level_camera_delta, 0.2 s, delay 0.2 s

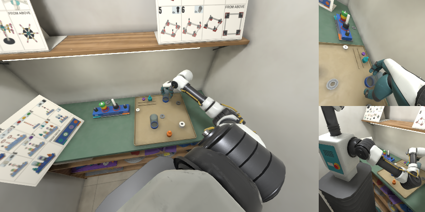R 56 560 575, 0 100 0, -76 0 65, 49, tips 15 15 124, 24 79 126, 6 79 125, -10 41 66, -21 39 59. Base. Head -38 50. Camera 720, 0 77 64, 100 0 0

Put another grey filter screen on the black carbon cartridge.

R588549541500499500500i500501500m500500500r500500500l500500500 B500500500
